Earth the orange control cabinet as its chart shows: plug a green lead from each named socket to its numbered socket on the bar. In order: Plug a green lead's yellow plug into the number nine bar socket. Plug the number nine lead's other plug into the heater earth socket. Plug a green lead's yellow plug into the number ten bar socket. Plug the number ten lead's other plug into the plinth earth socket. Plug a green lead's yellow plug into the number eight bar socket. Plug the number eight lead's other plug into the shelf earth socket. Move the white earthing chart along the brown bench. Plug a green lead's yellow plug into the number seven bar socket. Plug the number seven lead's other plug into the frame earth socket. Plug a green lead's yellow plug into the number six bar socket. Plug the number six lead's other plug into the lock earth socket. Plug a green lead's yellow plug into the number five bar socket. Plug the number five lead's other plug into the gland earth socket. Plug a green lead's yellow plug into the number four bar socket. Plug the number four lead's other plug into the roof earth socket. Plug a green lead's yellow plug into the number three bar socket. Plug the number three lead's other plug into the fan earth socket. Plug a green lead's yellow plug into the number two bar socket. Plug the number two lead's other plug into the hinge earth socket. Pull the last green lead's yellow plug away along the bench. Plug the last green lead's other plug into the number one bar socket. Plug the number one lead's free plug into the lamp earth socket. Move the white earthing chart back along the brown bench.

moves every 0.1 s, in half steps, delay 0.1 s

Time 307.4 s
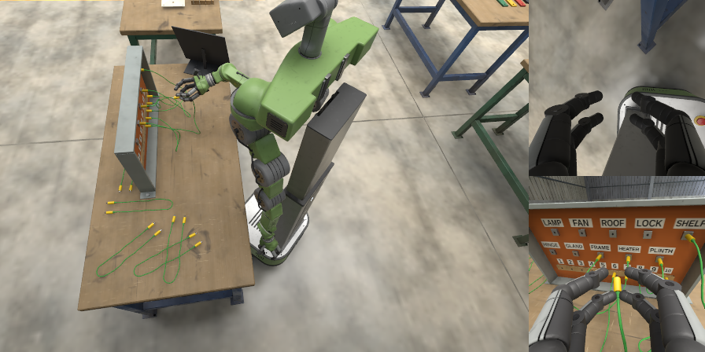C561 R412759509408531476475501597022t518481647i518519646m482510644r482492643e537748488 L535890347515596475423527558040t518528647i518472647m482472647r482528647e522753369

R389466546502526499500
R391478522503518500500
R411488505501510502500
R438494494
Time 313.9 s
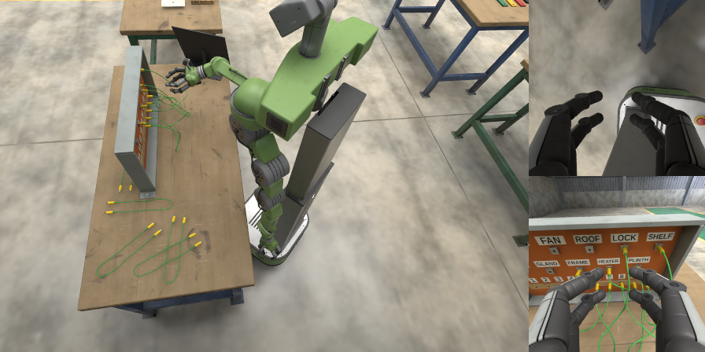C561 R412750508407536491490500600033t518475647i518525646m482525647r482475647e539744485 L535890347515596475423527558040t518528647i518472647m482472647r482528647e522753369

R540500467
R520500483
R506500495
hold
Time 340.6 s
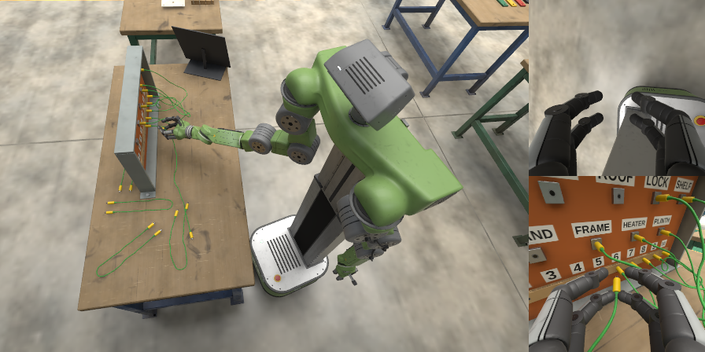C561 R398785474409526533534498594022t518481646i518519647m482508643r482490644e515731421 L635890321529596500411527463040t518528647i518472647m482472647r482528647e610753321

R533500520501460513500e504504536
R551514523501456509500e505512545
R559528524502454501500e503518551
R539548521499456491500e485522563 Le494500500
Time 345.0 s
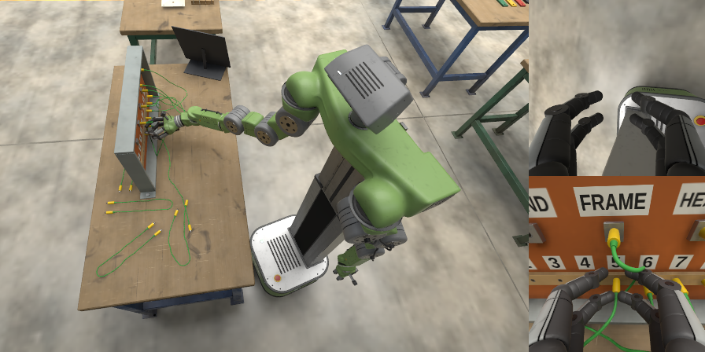C561 R378796474407533485484500599022t518481646i518519647m482508642r482490643e489736444 L635890321529596500411527463040t518528647i518472647m482472647r482528647e611753321

R509498499e518518492
Re512512496
hold
R505500498
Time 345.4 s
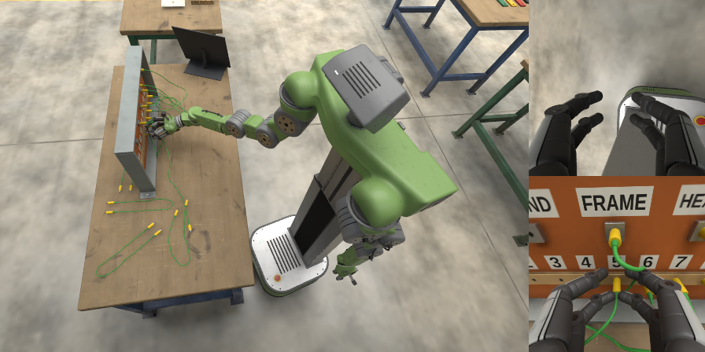C561 R379796474407532485484500599022t518481646i518519647m482509643r482490643e491738443 L635890321530596500411527463040t518528647i518472647m482472647r482528647e610753321

hold
Rt500498500i500502500m500513504r500488503
R503500499t500494500i500506500m500521504r500481504
Rm500522504r500481503
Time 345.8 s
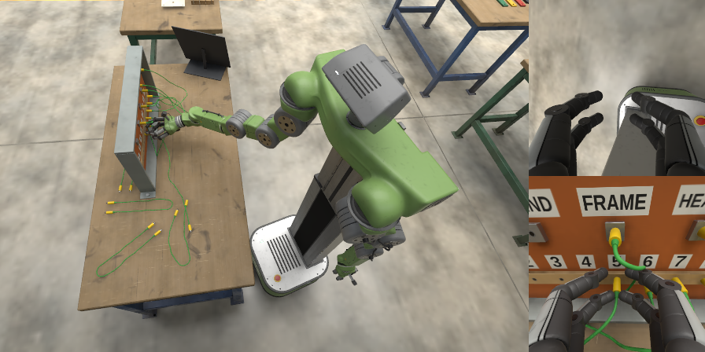C561 R379796474407532485484500599026t518478646i518521647m482518646r482481646e492739443 L635890321529596500411527463040t518528647i518472647m482472647r482528647e610753321

R503496499m500509501r500492501
R509496499m500500499r500499500
R525492502i500502500m500497499r500503499
R540488503i500501500r500502500
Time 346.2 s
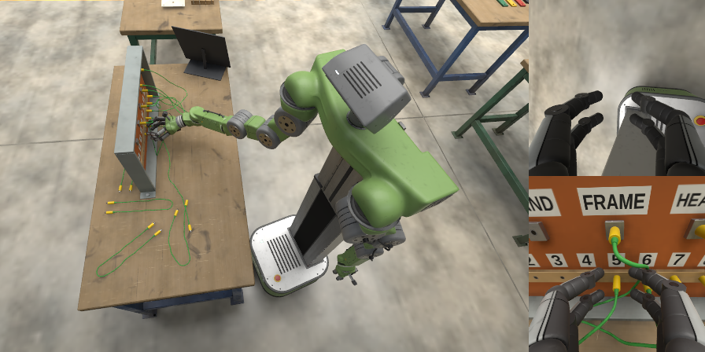C561 R381796475407533485484500599034t518475646i518525647m482526646r482474647e494739442 L635890321530596500411527463040t518528647i518472647m482472647r482528647e611753321

R549486503
R550484505
R542486504
R529490503
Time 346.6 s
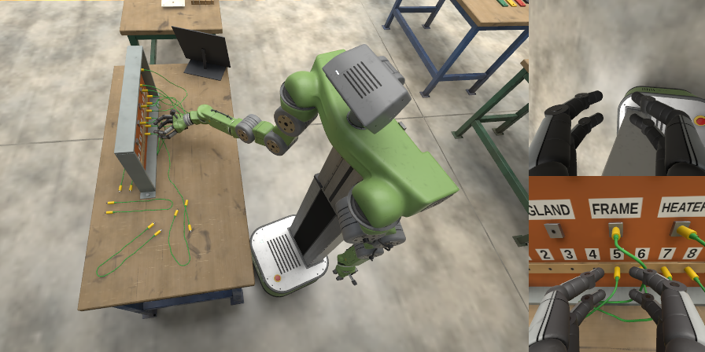C561 R392793476407533485484500599034t518475646i518525647m482526646r482475647e503742439 L635890321529596500411527463040t518528647i518472647m482472647r482528647e610753321

R515494500
hold
hold
hold
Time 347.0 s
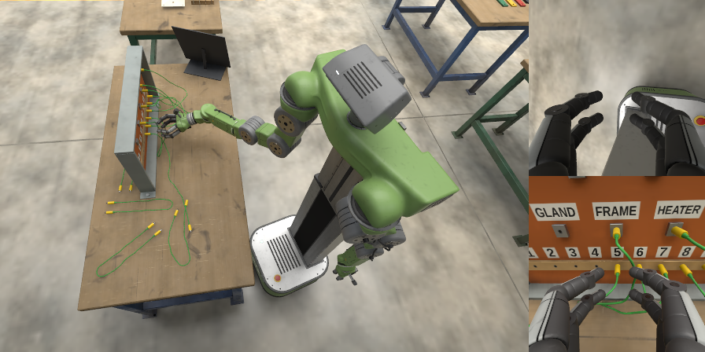C561 R393793476407532485484500599034t518475646i518525647m482526646r482475647e505742438 L635890321529596500411527463040t518528647i518472647m482472647r482528647e610753321

hold
R519498480500492500500
R538496455500484500500
R545494421500472500500
R542490392499462502500
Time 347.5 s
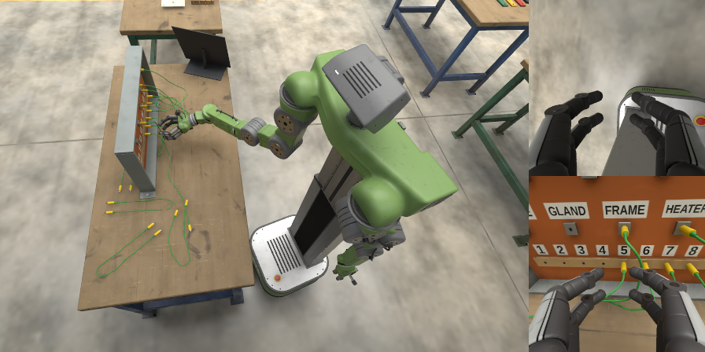C561 R398792470408533478476500597034t518475646i518525647m482526646r482475647e510744434 L635890321530596500411527463040t518528647i518472647m482472647r482528647e610753321

R538490377499456502500
R536492376500454500500
R536492376500452500500
R540494376497452501500
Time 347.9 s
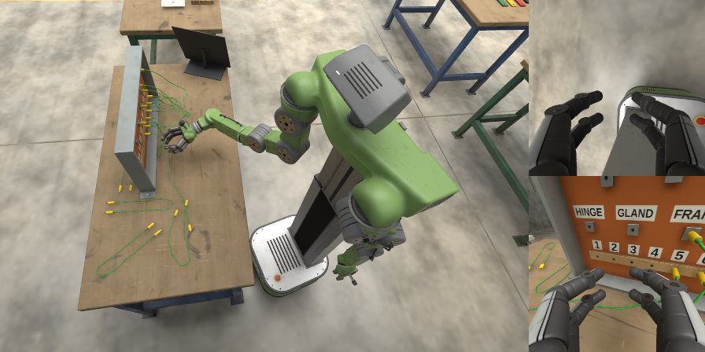C561 R407791444419533451448499586034t518475646i518525647m482526646r482475647e514745428 L635890321529596500411527463040t518528647i518472647m482472647r482528647e610753321

R544492378497452501500
R548490379499452502500
R553490381500452500500
R557492383498450499500
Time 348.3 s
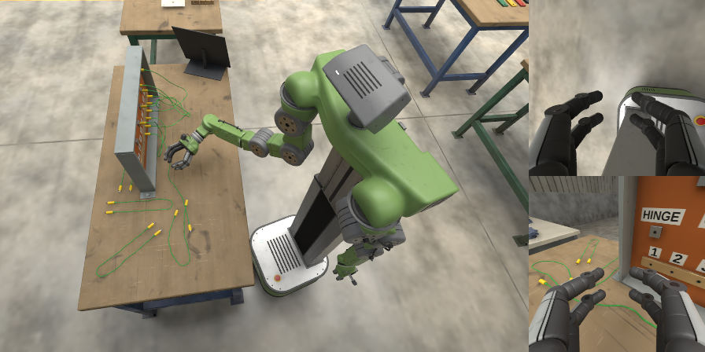C561 R417789418439532428423499564034t518475646i518525647m482526646r482475647e516745422 L635890321529596500411527463040t518528647i518472647m482472647r482528647e610753321

R561492384498450499500
R564492388497450501500
R569492390497448501500
R572492394500446500500
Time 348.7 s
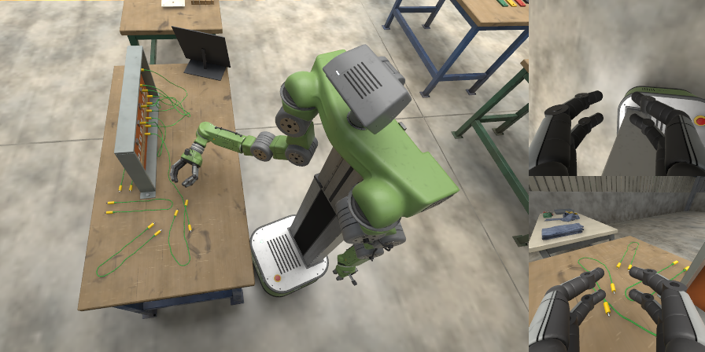C561 R430787394467532411406500534034t518475646i518525647m482526646r482475647e517744418 L635890321529596500411527463040t518528647i518472647m482472647r482528647e610753321

R576492395500446500500
R577490398500446500500
R581492399500446500500
R583494398500444500500
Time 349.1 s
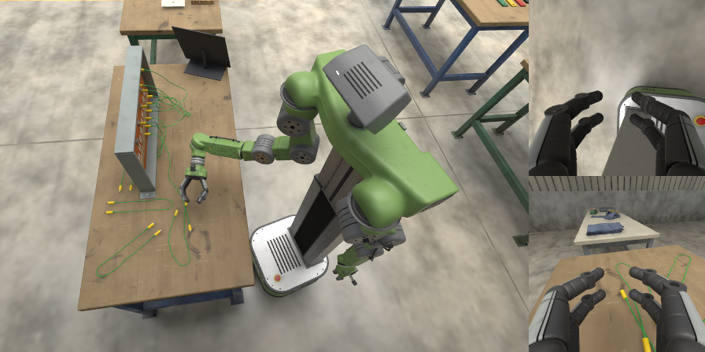C561 R447786372502533406400499497034t518475646i518525647m482526646r482475647e517742413 L635890321529596500411527463040t518528647i518472647m482472647r482528647e610753321

R584494401500446500500
R584496401501448498500
R583500398501452498500
R580504395502458501500
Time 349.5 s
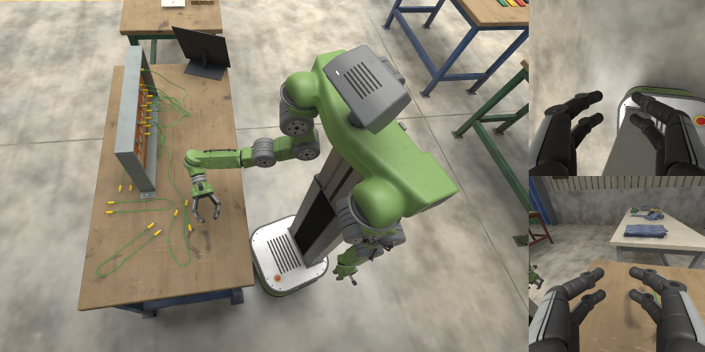C561 R466785351537534414408500461034t518475646i518525647m482526646r482475647e516741407 L635890321529596500411527463040t518528647i518472647m482472647r482528647e610753321

R578510394502466501500
R577514393503472503500
R573516392503480503500
R571520391503486503500
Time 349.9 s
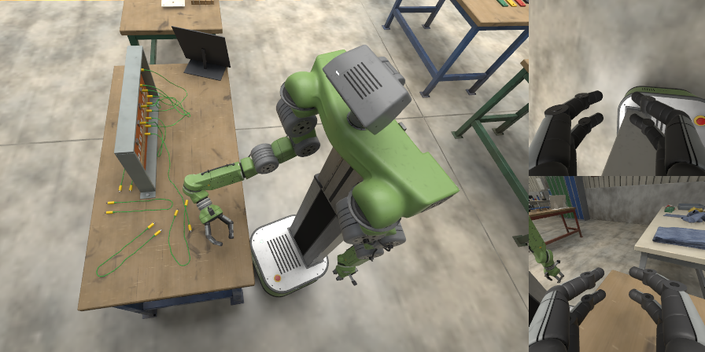C561 R483787328556537426420500440034t518475646i518525647m482526646r482475647e517742400 L635890321529596500411527463040t518528647i518472647m482472647r482528647e610753321

R567524389503492503500
R566528389503496503500
R563532390503500503500
R563534390503504503500
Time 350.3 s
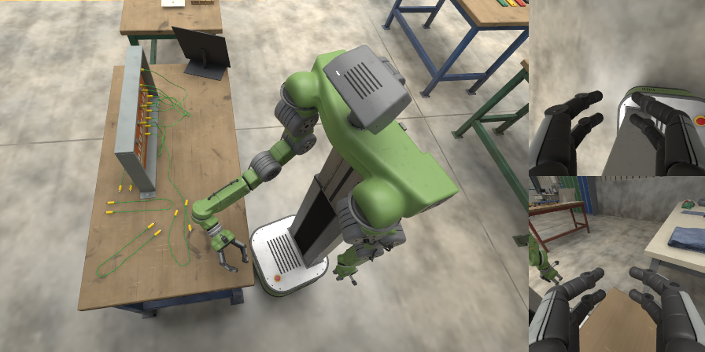C561 R497793305560540430424500435034t518475646i518525647m482526646r482475647e518745392 L635890321529596500411527463040t518528647i518472647m482472647r482528647e610753321

R562534392503508503500
R561534393503510503500
R558534396502510505500
R552532407502510505500
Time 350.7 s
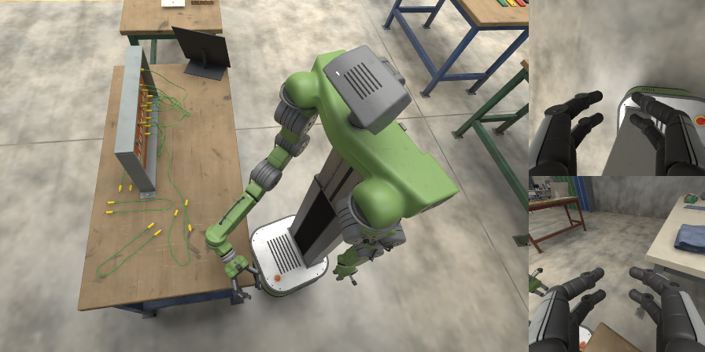C561 R510801282556542429422501438034t518475646i518525647m482526646r482475647e519747382 L635890321529596500411527463040t518528647i518472647m482472647r482528647e610753321

R541526428503510503500
R529520451503510503500
R515510474501506503500
hold
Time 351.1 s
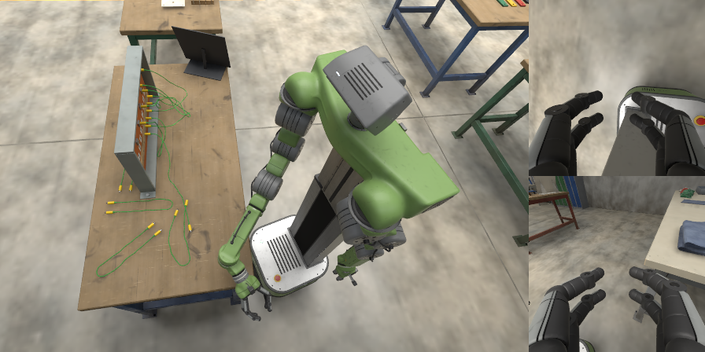C561 R518806268551545427418500442034t518475646i518525647m482526646r482475647e520746375 L635890321529596500411527463040t518528647i518472647m482472647r482528647e610753321

hold
hold
hold
hold
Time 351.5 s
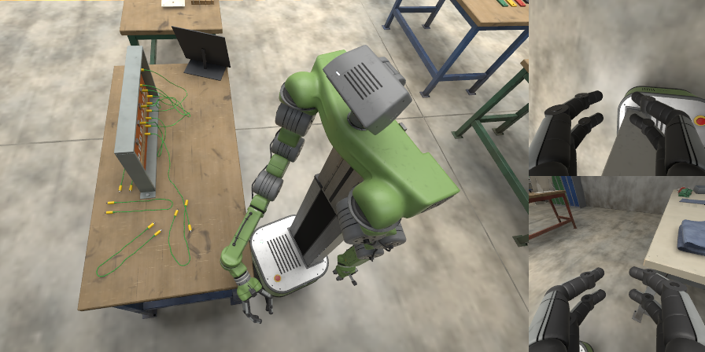C561 R518806267551545427418500443034t518475646i518525647m482526646r482475647e520747375 L635890321529596500411527463040t518528647i518472647m482472647r482528647e610753321

hold
R500498504
hold
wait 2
B500500499
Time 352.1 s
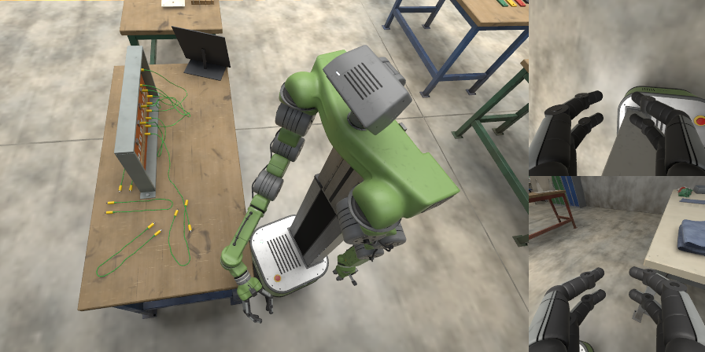C561 R518806268551545427418500443034t518475646i518525647m482526646r482475647e520747376 L635890321529596500411527463040t518528647i518472647m482472647r482528647e610753321

B503495492
R499500502 B508485480
B514473465
B519462451
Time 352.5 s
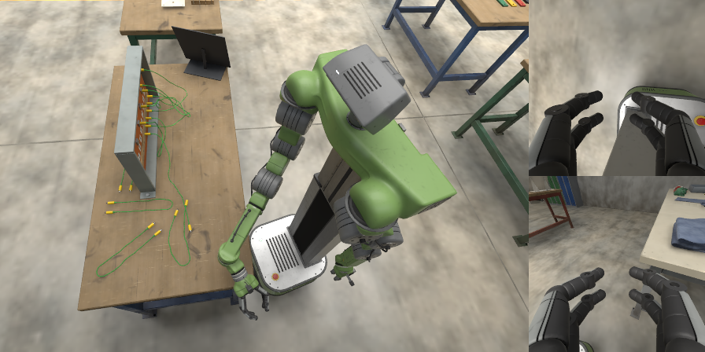C561 R509806274546546424415499448034t518475646i518525647m482526646r482475647e515747383 L628890321529596499409527468040t518528647i518472647m482472647r482528647e603753323

B523454440
B525448433
B526444428
B526443425
